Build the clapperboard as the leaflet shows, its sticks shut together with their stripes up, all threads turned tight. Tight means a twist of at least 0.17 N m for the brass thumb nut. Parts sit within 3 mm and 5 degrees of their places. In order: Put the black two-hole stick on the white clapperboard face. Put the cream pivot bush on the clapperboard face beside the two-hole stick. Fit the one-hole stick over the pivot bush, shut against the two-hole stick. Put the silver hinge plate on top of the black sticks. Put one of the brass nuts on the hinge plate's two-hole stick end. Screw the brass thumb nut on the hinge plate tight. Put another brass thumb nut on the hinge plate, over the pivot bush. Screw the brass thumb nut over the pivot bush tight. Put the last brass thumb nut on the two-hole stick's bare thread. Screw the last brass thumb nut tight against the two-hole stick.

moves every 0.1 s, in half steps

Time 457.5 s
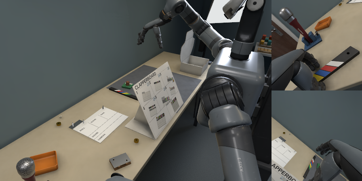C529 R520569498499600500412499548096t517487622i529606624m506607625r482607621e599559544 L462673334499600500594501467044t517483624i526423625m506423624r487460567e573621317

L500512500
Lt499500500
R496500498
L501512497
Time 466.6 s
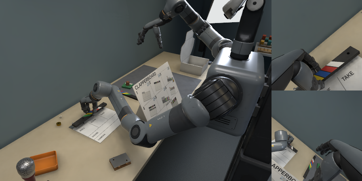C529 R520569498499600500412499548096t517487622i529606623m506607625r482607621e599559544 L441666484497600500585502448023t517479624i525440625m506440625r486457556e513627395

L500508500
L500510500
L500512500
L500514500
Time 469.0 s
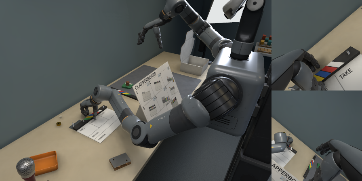C529 R520569498499600500412499548096t517487622i529606623m506607625r482607621e599559544 L441671484497600500585502448040t517482624i526426625m506426625r487459565e514628396

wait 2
L500498500
hold
L500496500
L500494500
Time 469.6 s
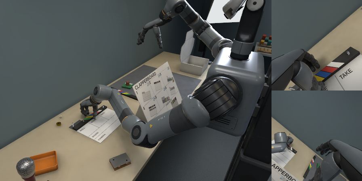C529 R520569498499600500412499548096t517487622i529606623m506607625r482607621e599559544 L441671484497600501585502448039t517482624i526426625m506426625r487460567e514628396

L500490500
L500484500
L500480500
L500476500
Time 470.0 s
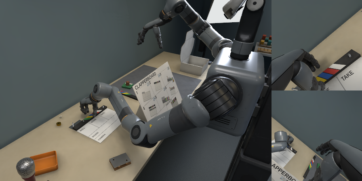C529 R520569498499600500412499548096t517487622i529606623m506607625r482607621e599559544 L441667484497600501585503448039t517481624i526426625m506426625r487460567e514627395

L500470500
L500466500e490490495
L500472500
L500480500
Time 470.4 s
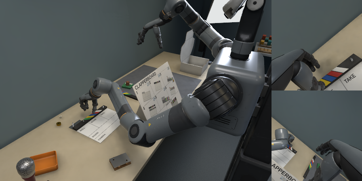C529 R520569497499600500412499548096t517487622i529606623m506607625r482607621e599558544 L441661484497600501585503448039t517481624i526426625m506426625r487460567e512626395

hold
L500496500
hold
hold
L502500492500492500500t500494499i499506499m500506499
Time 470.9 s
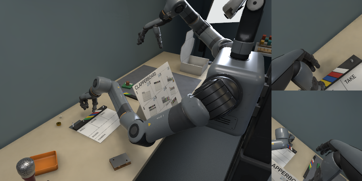C529 R520569498499600500412499548096t517487622i529606623m506607625r482607621e599559544 L441660484497600500585502448039t517481624i526426625m506426625r487460567e512625395

L503500482500482500500i500504499m500503499
L506498468503468501500t500497500
L509496454504456500500t500499500i500501500m500501500
L509496443504444500500t500494499i500503500m500504500r500500498
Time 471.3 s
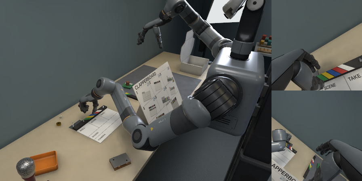C529 R520569498499600500412499548096t517487622i529606623m506607625r482607621e599559544 L443660476497600502596503473030t517477624i526430624m506429624r487460567e515629393

L510496437503438501500t500499499i500499500m500500501r500500501
L511498434503436501500t500493499i500502500m500502500r500500499e519518493
L509498435503436501500t500502500i500500501r500500501e505508485
L508496441503440501500t500501501i500501500m500501500e501504490
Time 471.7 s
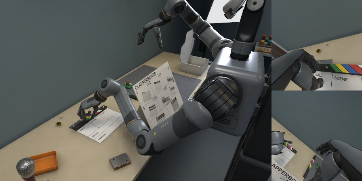C529 R520569498499600500412499548096t517487622i529606623m506607625r482607621e599559544 L445659462495600504598504520025t517473623i525432625m506432624r487460566e519633390

L508496448501448502500t500503501e507504500
L507498462501462502500e509504504
L504498476500476500500
L503500489500488500500
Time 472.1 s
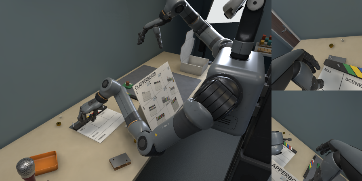C529 R520569498499600500412499548096t517487622i529606623m506607625r482607621e599558544 L446659455494600504590504543027t517475624i525432624m506431625r487460567e520634390

hold
hold
hold
B504500500
B514500500
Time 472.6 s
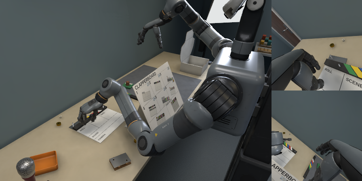C529 R520568498499600500412499548096t517487622i529606624m506607625r482607621e598558544 L446658455494600504590504544027t517475624i525432624m506431625r487460567e520634391

B529500500
B542500500
L490508504 B551500500
B556500500
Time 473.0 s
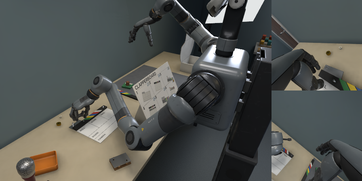C529 R506569506499600500412499548096t517487622i529606623m506607625r482607621e584558552 L431659463494600504590504544027t517475624i525432624m506431625r487460567e506634398

B556500500
B550500499
B540500499
B527500500
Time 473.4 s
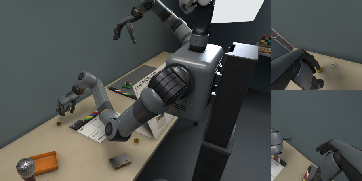C529 R486569517500600500412500548096t517487622i529606623m506607625r482607621e565558562 L412659474494600503590504544027t517475624i525432624m506431625r487460567e487634409

B512500500
hold
hold
hold
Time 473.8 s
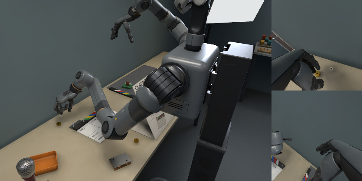C529 R484568517499600500412499548096t517487622i529606623m506607625r482607621e563558564 L410658475494600504590504544027t517475624i525432624m506431625r487460567e484634410

hold
hold
L495504503
L493504504
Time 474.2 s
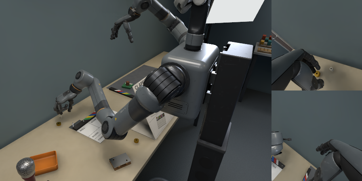C529 R484569518499600500412499548096t517487622i529606623m506607625r482607621e563558564 L409659475494600503590504544027t517475624i525432624m506431625r487460567e484634411

L486508509
L477516512
L471520518e480480513
L470524519e472476508
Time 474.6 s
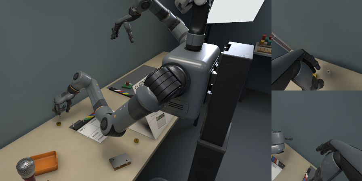C529 R484569518499600500412499548096t517487622i529606623m506607625r482607621e563558564 L405662478494600503590504544027t517475624i525432624m506431625r487460567e481631413

L470520516500500500500e477478512
L475516513
L481510512
L488508507
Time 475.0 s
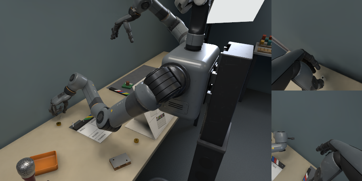C529 R484569518499600500412499548096t517487622i529606623m506607625r482607621e563558564 L399666481494600503590504544027t517475624i525432624m506431625r487460567e478627417

L495504503
hold
hold
hold
hold
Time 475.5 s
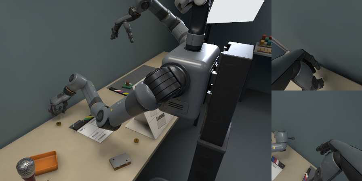C529 R484569518499600500412499548096t517487622i529606623m506607625r482607621e563558564 L399667481494600503590504544027t517475624i525432624m506431625r487460567e478627417

L502504499
L502510499
L503516498
L503518498
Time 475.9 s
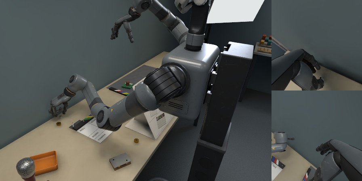C529 R484569518499600500412499548096t517487622i529606623m506607625r482607621e563558564 L399669481494600503590504544027t517475624i525432624m506431625r487460567e478627417

L502518499
L500516500
L500514500
L500512500500498500500e493496497
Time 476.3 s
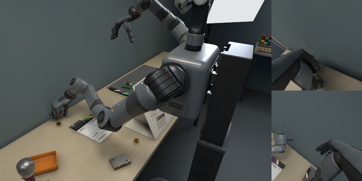C529 R484569518499600500412499548096t517487622i529606623m506607625r482607621e563558564 L399672481494600503590504544027t517475624i525432624m506431625r487460567e479628417

L500508500
hold
hold
hold
Lt500495500i500504500m500505500
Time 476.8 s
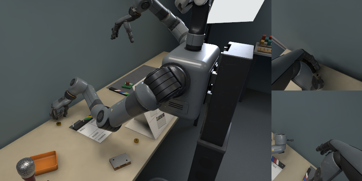C529 R484569518499600500412499548096t517487622i529606623m506607625r482607621e563559564 L399673481494600503589504544027t517475624i525432624m506432625r487460567e478627417

hold
Lt500494500m500505500
Lt500495500i500504500m500505500
Lt500495500i500504500m500505500
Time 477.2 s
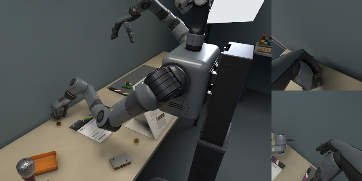C529 R484568518499600500412499548096t517487622i529606623m506607625r482607621e563559564 L399673481494600504589504544017t517470624i525437624m506438625r487460567e478627417

Lt500494500m500505500
Lt500494500i500504501m500506500
Lt500494500i500504501m500506500
Lt500493500i500505500m500506500
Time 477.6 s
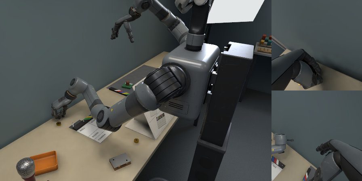C529 R484568518499600500412499548096t517487622i529606623m506607625r482607621e563559564 L399673481494600504589504544007t517466624i525441625m506444625r487460567e478627417

L499506498t500497499i499507499m500501499
Lt500495498i500503499m500502499
Lt501491497i500504499m500504498r500500498
Lt501486496i500504498m500506498r500500497
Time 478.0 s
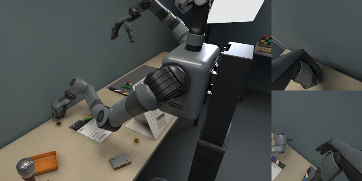C529 R484569518499600500412499548096t517487622i529606623m506607625r482607621e563559564 L399673481494600504589504544004t517465624i524444625m506446625r487460566e478627417

Li500505498m500506497
L499504498i500506498r500500497
L499500498r500500497
L499496498
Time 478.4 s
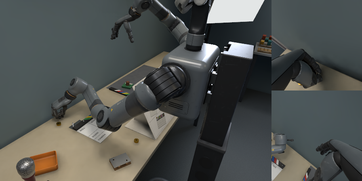C529 R484569518499600500412499548096t517487622i529606623m506607625r482607621e563559564 L399673481494600503589504545002t517463624i524443625m506446624r487460562e478627417

L499488498r500500497
L503480498500502500500
L507476496500504500500
L514476491500510500500r500499497
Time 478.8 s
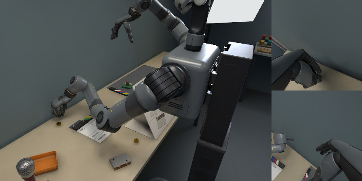C529 R484569518499600500412499548096t517487622i529606623m506607625r482607621e563559564 L400669481494600504590504542002t517463624i524443625m506446624r487460560e478627415

L521472484500518500500
L528472477500528500500
L535472473500540500500
L537478472500550500500r500499499e510516414
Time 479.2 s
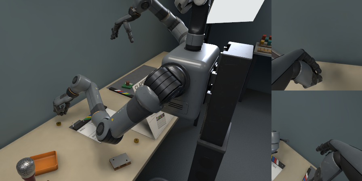C529 R484569518499600500412499548096t517487622i529606623m506607625r482607621e563559564 L406663476495600505598504519002t517463624i524443625m506446624r487459557e480632403

L532484475499558498500
L527490479499566498500
L521494480500570500500
L521498480502572499500
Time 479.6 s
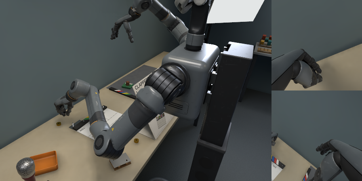C529 R484569518499600500412499548096t517487622i529606623m506607625r482607621e563559564 L412661471497600506595505470002t517463624i524443625m506446624r486458556e481632385

L522498482501572497500
L520496483501572497500
L518496484501572497500e481456439
L517496482502572499500
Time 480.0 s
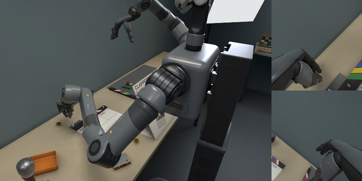C529 R484569518499600500412499548096t517487622i529606623m506607625r482607621e563559564 L417660467501600506566504425002t517463624i524443625m506446624r486458556e479625371

L517496482502572499500
L519496481501572497500
L517498482501572497500
L513500487501570497500
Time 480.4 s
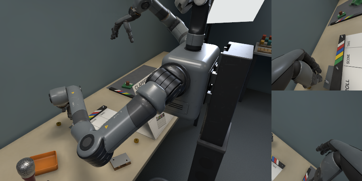C529 R484569518499600500412499548096t517487622i529606623m506607625r482607621e563559564 L421659463504600505518504402002t517463624i524443625m506446624r486458556e474615364

L508506490499566498500
L506510494499556498500
L503516498501542497500
L500516500502526499500
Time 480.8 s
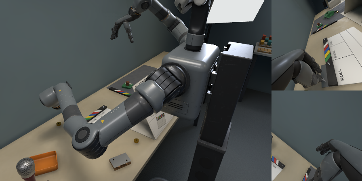C529 R484569518499600500412499548096t517487622i529606623m506607625r482607621e563558564 L422662462506600503481504402002t517463624i524443625m506446624r486458556e469613369

L500514500500512500500
L499510498
L500508500
hold
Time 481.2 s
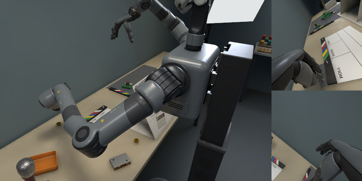C529 R484569518499600500412499548096t517487622i529606623m506607625r482607621e563558564 L422664462506600503478504403002t517463624i524443625m506446624r486458556e468613371

hold
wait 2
L497500499
L497502499t500489496i499507497m500504498r500499500
L497504499
